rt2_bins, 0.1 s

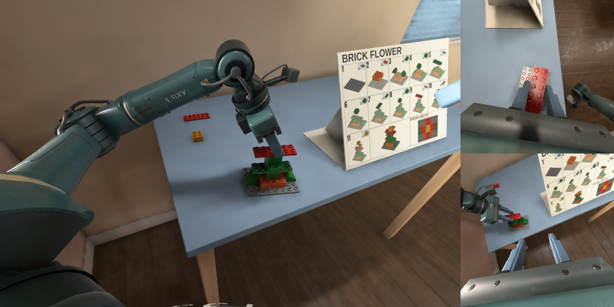R 425 -89 312, 45 38 -81, 63 -77 -1, 46. L 483 130 113, 26 -38 -88, -82 -57 0, 31. Base. Head 29 40. Camera 102 40 413, 67 36 -65, 48 -88 0

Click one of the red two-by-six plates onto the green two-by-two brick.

0 128 128 128 128 128 128 148 128 128 131 127 128 128 254 128 128 128 128 128
